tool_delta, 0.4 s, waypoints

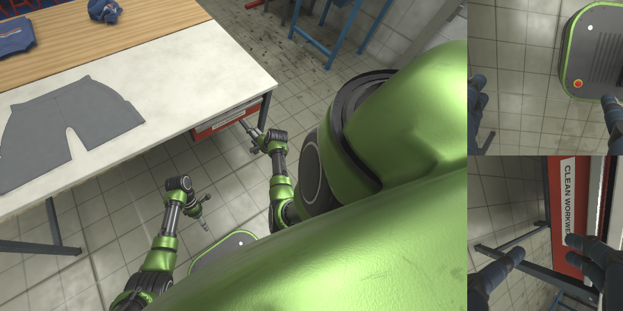R 94 890 576, -46 55 70, -30 -84 45, 45, tips 0 -32 146, 12 31 147, -12 31 147. L -162 943 198, 0 100 0, 56 0 -83, 126, tips 0 75 145, 12 -74 147, -12 -74 147. Base. Head -34 62. Camera 1614, 0 89 47, 100 0 0

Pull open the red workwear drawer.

R514565573439499501501t500499500i500501500m500501500 L500500500 B500500500
